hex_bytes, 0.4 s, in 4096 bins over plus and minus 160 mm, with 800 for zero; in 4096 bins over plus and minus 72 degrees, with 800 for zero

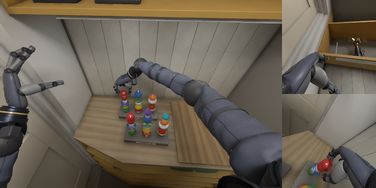R -105 569 540, 0 100 0, -99 0 14, 51, tips 15 14 124, 24 79 125, 6 80 125, -10 40 65, -22 40 58. L -293 233 327, 49 3 87, 48 82 -30, 96, tips 15 12 123, 21 -106 124, 4 -106 125, -13 -107 122, -28 -104 102. Camera 787, 0 73 68, 100 0 0

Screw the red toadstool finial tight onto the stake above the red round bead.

8048057FB7FA80764B79580080080080080080080080080080080080080A7F380F7FF800800800800800000800800800800800800800800800800800800800800800
